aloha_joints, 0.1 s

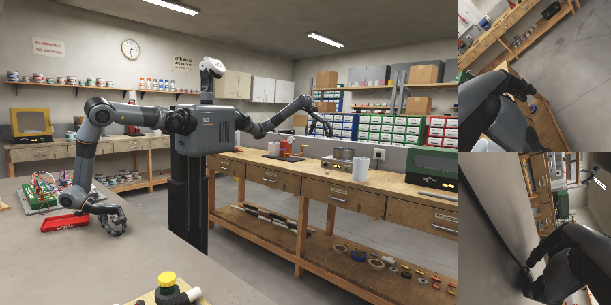R joints -3 104 -107 99 41 79 -60, 111 -484 19, 68 10 -72, 8 98 20, 9, tips 17 29 123, 25 65 125, 6 44 75, -13 41 67. L joints -30 65 65 106 86 -92 -12, 332 635 357, 0 0 -100, -100 0 0, 96, tips 17 13 122, 29 -106 123, 6 -107 125, -18 -107 121. Torso joints 754. Base. Camera 1103 -838 503, -71 68 -17, 69 73 2
[-0.525, 1.127, 1.142, 1.854, 1.507, -1.600, -0.217, 1.00, 0.017, 0.013, 0.122, 0.029, -0.106, 0.123, 0.006, -0.107, 0.125, -0.018, -0.107, 0.121, -0.055, 1.810, -1.861, 1.726, 0.724, 1.386, -1.043, 0.10, 0.017, 0.029, 0.123, 0.025, 0.065, 0.125, 0.006, 0.044, 0.075, -0.013, 0.041, 0.067, 0.754, 0.000, 0.000, 0.000]

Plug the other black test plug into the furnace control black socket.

[-0.524, 1.127, 1.142, 1.854, 1.507, -1.600, -0.216, 1.00, 0.017, 0.013, 0.122, 0.029, -0.106, 0.123, 0.006, -0.107, 0.125, -0.018, -0.107, 0.121, -0.055, 1.806, -1.861, 1.722, 0.725, 1.386, -1.042, 0.06, 0.017, 0.033, 0.123, 0.024, 0.060, 0.125, 0.006, 0.044, 0.075, -0.013, 0.041, 0.067, 0.754, 0.000, 0.000, 0.000]
